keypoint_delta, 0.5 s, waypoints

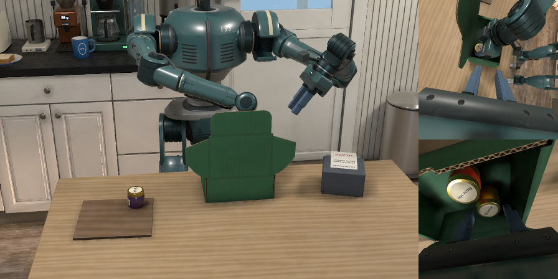R 112 734 1392, 4 90 -42, 99 0 10, 58. L 237 546 1441, -57 82 -6, -12 0 99, 28. Base. Camera 1655, 0 41 91, 100 1 0

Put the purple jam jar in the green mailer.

R414437493477508533485505493 L500500500 B500500500
